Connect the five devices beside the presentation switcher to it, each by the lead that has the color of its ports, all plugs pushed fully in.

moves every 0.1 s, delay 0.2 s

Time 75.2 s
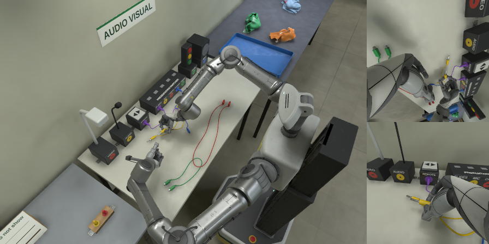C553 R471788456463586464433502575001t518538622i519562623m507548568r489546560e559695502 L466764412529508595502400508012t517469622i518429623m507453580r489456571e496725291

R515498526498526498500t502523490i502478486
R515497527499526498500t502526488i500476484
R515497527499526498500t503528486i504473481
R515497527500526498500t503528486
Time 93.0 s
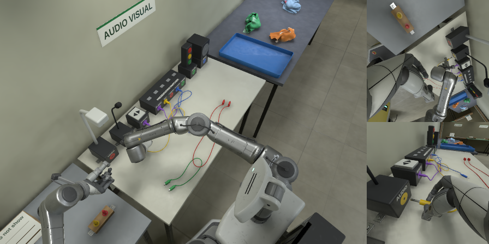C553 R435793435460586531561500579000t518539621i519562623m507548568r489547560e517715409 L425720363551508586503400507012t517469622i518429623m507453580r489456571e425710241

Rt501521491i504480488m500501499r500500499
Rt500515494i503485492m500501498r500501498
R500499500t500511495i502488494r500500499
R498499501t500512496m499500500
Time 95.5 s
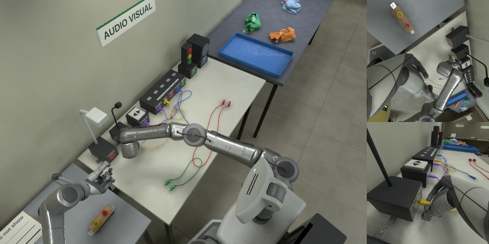C553 R426794441460586531560500580001t518538621i519562622m507548568r489546560e513723402 L425720363551508586504400507012t517469622i518429623m507453580r489456571e425711241

R496500504t503528487
R497500503t503527487
Rt503527487
Rt503527487
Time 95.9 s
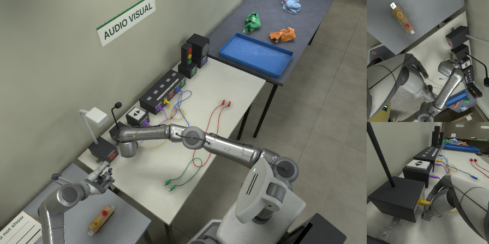C553 R425794442460586530560500580000t518538621i519562622m507548568r489546560e511726400 L425720363551508586504400507012t517469622i518429623m507453580r489456571e425711241

Rt503527487
R499499502t503527487
R502499500t503527487
R503499499t503528487
R503499499t503528487
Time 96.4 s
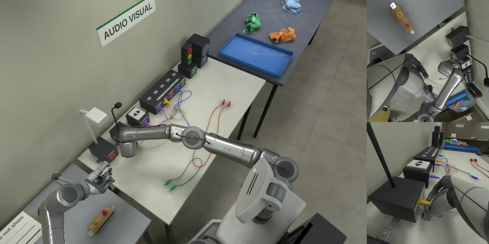C553 R425794442459586531560500580001t518538621i519562622m507548568r489546560e511726400 L425720363551508586503400507012t517469622i518429623m507453580r489456571e425711241

Rt503527487
Rt503528487
Rt503526487i506476484
R501499500t501515495i503486493
R499499501t500501500i500498500
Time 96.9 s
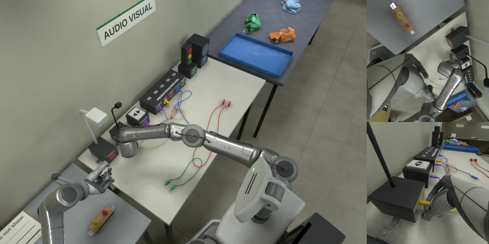C553 R425794442459586531560500580000t518539621i519562622m507548568r489546560e512724401 L425720363551508586503400507012t517469622i518429623m507453580r489456571e425710241

R498499502t500499500i499500500
hold
R501495500t500500499i500500499
R505485497t500499500
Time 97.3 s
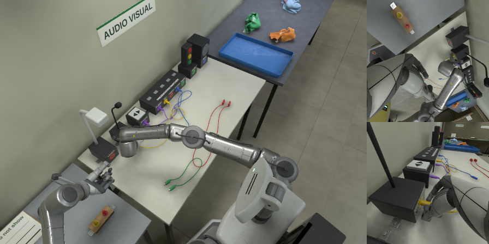C553 R424794443459586531560500580003t517537621i519564623m507548568r489546560e512725400 L425720363551508586503400507012t517469622i518429623m507453580r489456571e425710241

R513474492t500496500i500503499
R525467485t499494501i499507501m500499505r500498505
R535467479498497499500m500498508r501497507
R541471478494492496500t499497501i499504501m500498508r501497507e531460536
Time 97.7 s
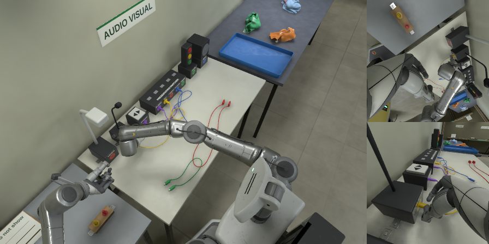C553 R427787440459586531560500580007t517534621i519566622m507548568r489546560e513719403 L425720363551508586503400507012t517469622i518429623m507453580r489456571e425710241

R539479482490487494500m500500506r500499506
R530489490487483492500m499501504r500500504
R523498495485480491500r500501503
R520501497485479491500m500500502
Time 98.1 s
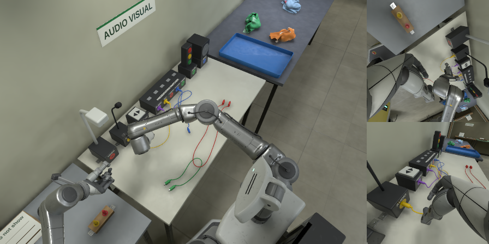C553 R442777432460590518549505587012t516530622i518571624m507546578r489543569e525702417 L425720363551508586503400507012t517469622i518429623m507453580r489456571e425710241

R520501496485478492500m500500501r500500501
R520501496486477493500
R521502496487477495500
R521501496487477497500
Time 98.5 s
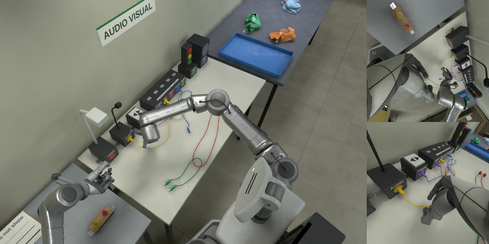C553 R450778429470595488523519596013t516530622i518572624m507547580r490544571e538700429 L425720363551508586503400507012t517469622i518429623m507453580r489456571e425710241

R521502496488476499500
R521502495489475501500
R522502495490475503500
R523502494491475504500
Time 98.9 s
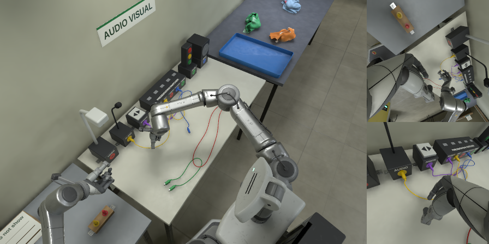C553 R458779426481592465491534593013t516530622i518572624m507547580r490543571e551703439 L425720363551508586503400507012t517469622i518429623m507453580r489456571e425710241

R523503493492475506500
R523503493494475508500
R524503493495476510500
R525502492497476511500
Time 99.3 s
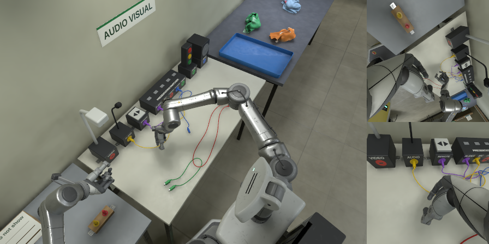C553 R467780422491586450458542580013t516530622i518572624m507547580r490543571e565710447 L425720363551508586503400507012t517469622i518429623m507453580r489456571e425710241

R526502492499477513500
R526502491501478514500
R527502491502478515500
R526502490504479516500
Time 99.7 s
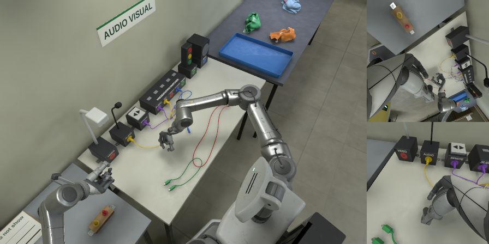C553 R477781419495584446427534560013t516530622i518572624m507547580r490543571e580718453 L425720363551508586503400507012t517469622i518429623m507453580r489456571e425710241

R525502491504481516500
R524502491504483514500
R520502493504486512500e525515500
R515501494503489510500e521510500
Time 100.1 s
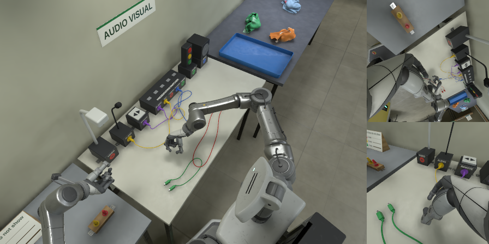C553 R487782415491586450408513538013t516530622i518572624m507547580r490543571e596725455 L425720363551508586503400507012t517469622i518429623m507453580r489456571e425710241

R510501497502493506500e512508499 Le498505503
hold
R502498499500499501500
R501500499
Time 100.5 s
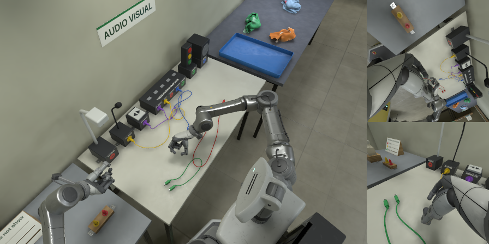C553 R492782413488587452403500525013t516530622i518572624m507547580r490543571e605729455 L425720363551508585503400507012t517469622i518429623m507453580r489456571e425711241

hold
hold
B500497502
B501485509
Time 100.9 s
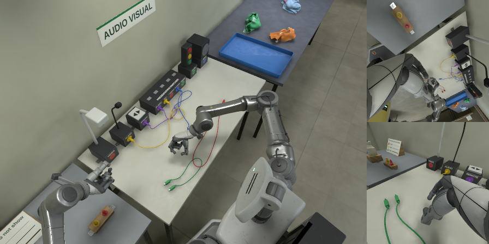C553 R492783413488587452403500524013t516530622i518572624m507547580r490543571e605730455 L425720363551508586503400507012t517469622i518429623m507453580r489456571e425711241

R502499500 B503469520
B504454529
B504448532
B504450531
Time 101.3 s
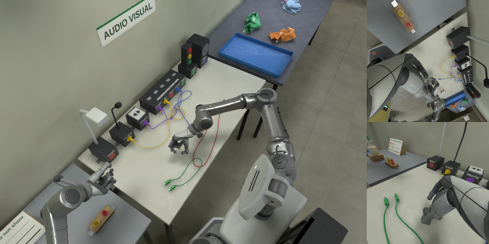C553 R493782415490587452402500521013t516530622i518572624m507547580r490543571e606730460 L428720363548507587503400507012t517469622i518429623m507453580r489456571e431711241

B504461525
B502477515
B501490506
B501492505
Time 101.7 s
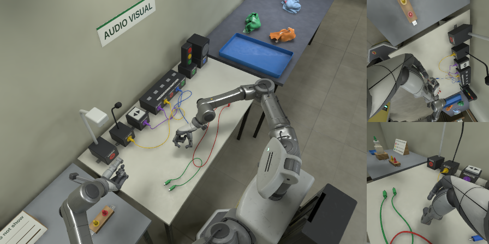C553 R498783424493587451401500513013t516530622i518572624m507547580r490543571e605730477 L438719366541508591503400508012t517469622i518429623m507453580r489456571e450711244

B502483511
B503472518
B504462523
B506454528
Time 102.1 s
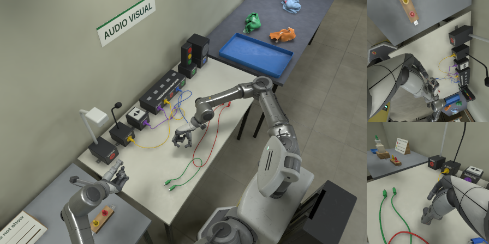C553 R497782424495587451401500511013t516530622i518572624m507547580r490543571e605730481 L438720365539507592502400507012t517469622i518429623m507453580r489456571e455711245

B507447533
B508441537
B508435540
B509431543
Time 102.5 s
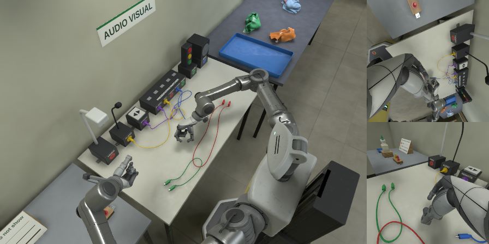C553 R500783434499587451400500502013t516530622i518572624m507547580r490543571e603730497 L446720370531508595502400508012t517469622i518429623m507453580r489456571e471711250

B510428545
B511427545
B511427545
B510429545
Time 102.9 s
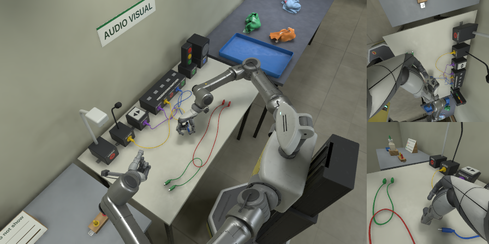C553 R503782446505587451400500490013t516530622i518572624m507547580r490543571e597730521 L458720376519508598501400508012t517469622i518429623m507453580r489456571e496711260

B509432543
B508436540
B508441536
B507448532
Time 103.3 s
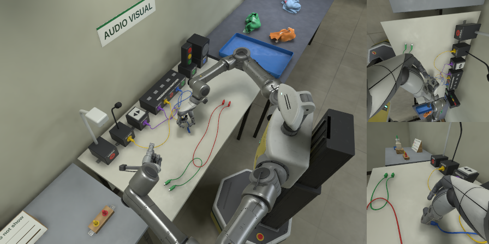C553 R504783459511587452403500478013t516530622i518572624m507547580r490543571e587730545 L467720384507508599500400508012t517469622i518429623m507453580r489456571e520711274

B506456528
B504464523
B503473517
B502483511
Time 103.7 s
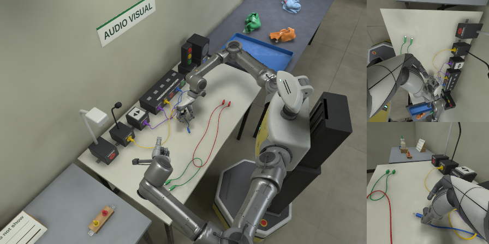C553 R503783469515587453405500469013t516530622i518572624m507547580r490543571e578730563 L473720391498508600499400508012t517469622i518429623m507453580r489456571e537711286

hold
hold
hold
hold
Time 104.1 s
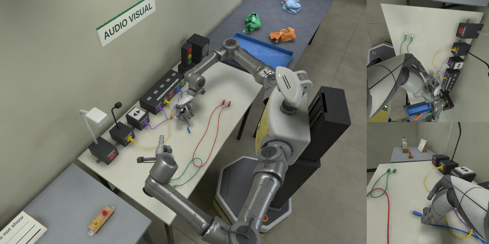C553 R503783472516587453406500467013t516530622i518572624m507547580r490543571e574730569 L475720393495508600499400508012t517469622i518429623m507453580r489456571e543711291

hold
hold
R502506502 L501510501
R503512504 L502522500
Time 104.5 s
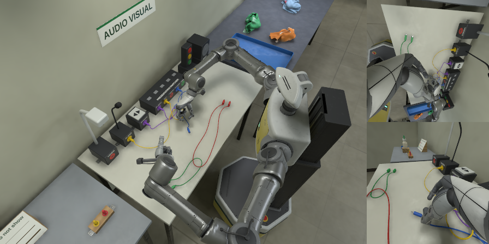C553 R503783471516587453406500467013t516530622i518572624m507547580r490543571e574730569 L475720392495508600499400508012t517469622i518429623m507453580r489456571e543711291

R503515505 L502536500
R503513505 L502545500
R502508502 L502554501
R501503501 L502558500
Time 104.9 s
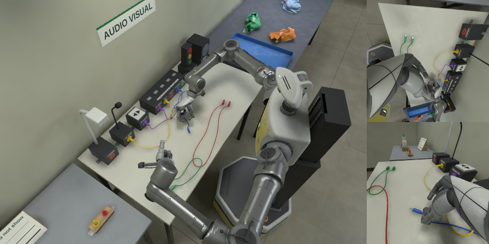C553 R504787472516587453406500467013t516530622i518572624m507547580r490543571e575732569 L475730392495508600499400508012t517469622i518429623m507453580r489456571e544713290

L502556500
L502549500
L502539501e497515500
L501528500e497508501
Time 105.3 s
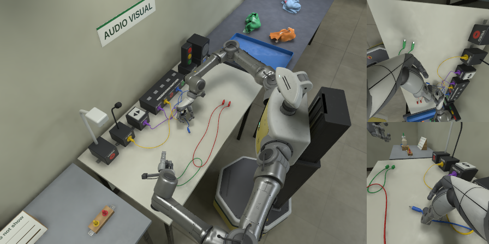C553 R504789473516587453406500467013t516530622i518572624m507547580r490543571e576733569 L476753392495507600499400507011t517469622i518429623m507453580r489456571e545721288

L501514500e498505500
hold
hold
hold
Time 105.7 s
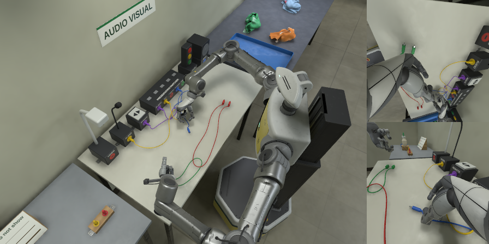C553 R504789473516587453406500467013t516530622i518572624m507547580r490543571e576733569 L476764392495507600499400507012t517469622i518429623m507453580r489456571e545725288

R504505495499500500500t500501500i500499500
R506511490499502499500t500503499i500497499r500500499
R508517485499503499500t500501500i500499500r499500500
R508519485499503500500
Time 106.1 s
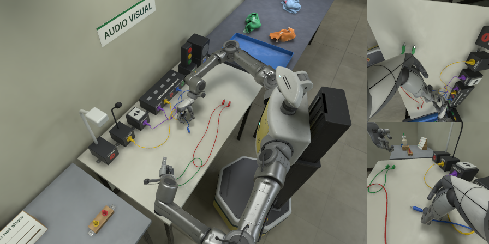C553 R504790471517587453406500467012t516531622i518571624m507547580r490543571e576734569 L476763392495508600499400508012t517469622i518429623m507453580r489456571e545725288

R507519488499502500500
R505517494r501500500
R502514498
R501511500
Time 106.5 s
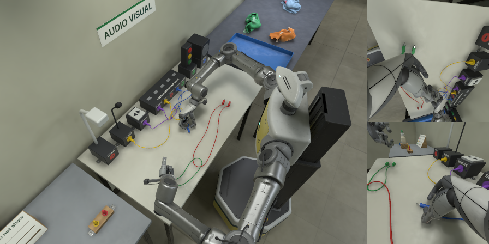C553 R507798466515586451405500470011t517531622i518571624m507547580r489543571e573737567 L476763392495508600499400508012t517469622i518429623m507453580r489456571e545725288

R501506501
hold
hold
Rt500501500i500498500
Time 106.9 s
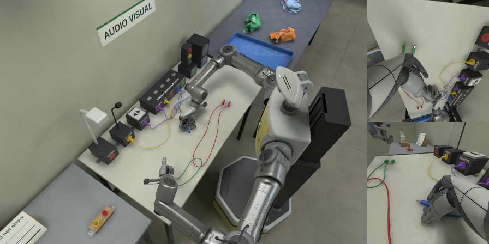C553 R507802466515586451404500470011t517532622i518571624m507547580r490544571e572739567 L476763392495508600499400508012t517469622i518429623m507453580r489456571e545725288

R501501501t501505500i501495500
hold
Rt501504500i501495500
R501500501t501504500i500496500
Rt501504500i500496500
Rt501504500i500496500
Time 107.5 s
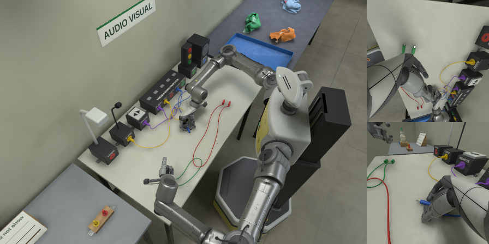C553 R507802466515586451404500470004t517536622i519566623m507547580r490544571e573739567 L476763392495508600499400508012t517469622i518429623m507453580r489456571e545725288

R502499501t500504499i500496498
R502495501t501515494i502485492m500500498r500500498
R502490500t503525487i505476484m500500496r500500497
R501482500t502522490i505479487r500500497
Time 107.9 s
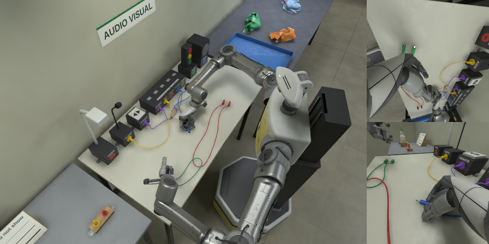C553 R507802466515586451404500470000t518539622i519563624m507547580r490544571e573739567 L476763392495508600499400508012t517469622i518429623m507453580r489456571e545725288

R501477500t501517493i503484492m500500497r500500497
R501473500t501512496i502488495m500500497r500500497e499484501
R501472500t501512495m500500497r500500497e500483502
R501481500t501513495m500500497r500500497
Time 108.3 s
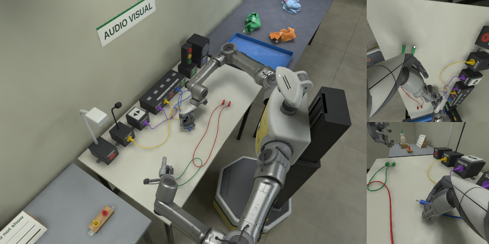C553 R507796466515586451404500470000t518541621i520561622m507547576r490544568e573736568 L476763392495508600499400508012t517469622i518429623m507453580r489456571e545725288

Rt501513495m500500497r500501497
R501499501t501513495m500500497r500501497
Rt501513494m500501497
Rt501513494r499501498
